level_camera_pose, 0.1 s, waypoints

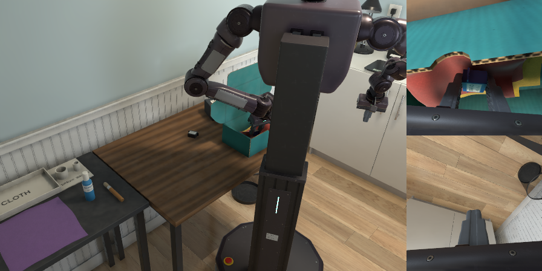R 708 788 1327, 9 96 28, -95 0 31, 0. L 252 915 1420, -16 94 32, -90 0 -43, 33. Base. Camera 1720, 0 55 83, 100 0 0
R677697582509596528405500531000 L563729605484594532410500457033 B500500500

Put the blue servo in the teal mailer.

R677697582510595528405500531000 L563729605485594532410500457066 B500500499
